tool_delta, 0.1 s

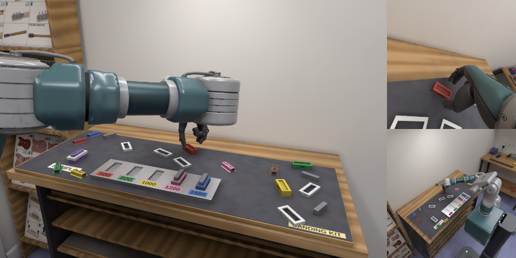R 0 398 924, 0 100 0, 83 0 55, 48, tips 15 15 124, 24 78 125, 7 78 125, -10 40 66, -22 39 59. Base. Camera 456, 0 36 93, 100 -1 0

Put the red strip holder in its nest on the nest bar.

R500500509500500500492t500505500i500495500m500496500r500500500l500500500 B500500500
